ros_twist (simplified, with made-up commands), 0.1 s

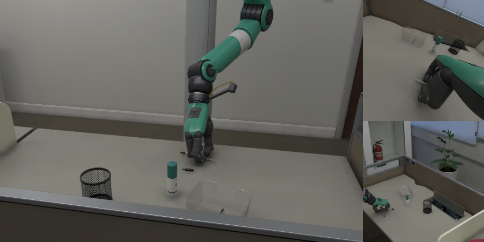R 221 -347 -2, 20 8 -98, 31 -95 -1, 2, tips 24 42 132, 27 75 134, 9 54 88. Camera 831 -1053 525, -65 65 -40, 70 71 1

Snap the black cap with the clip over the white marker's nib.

twist: {linear: {x: -0.012, y: -0.008, z: 0.045}, angular: {x: 0.00, y: 0.00, z: 0.00}}
gripper: {position: 0.004}
thumb: {thumb_x: 0.000, thumb_y: 0.012, thumb_z: -0.004}
index: {index_x: 0.002, index_y: -0.020, index_z: -0.003}
middle: {middle_x: 0.000, middle_y: 0.000, middle_z: 0.010}
